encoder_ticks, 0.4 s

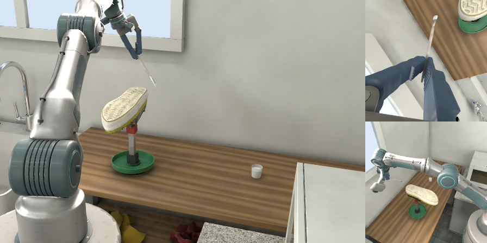R joints -25 48 36 -23 81 -20, 760 237 393, 39 -25 -89, -62 64 -45, 3. Torso joints 266. Base. Camera -499 -574 692, 84 40 -36, 44 -90 3
1761,2592,2455,1785,2974,1821,3,266,0,0,2048

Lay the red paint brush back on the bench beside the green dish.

1816,2611,2508,1784,2883,1777,0,266,0,0,2048
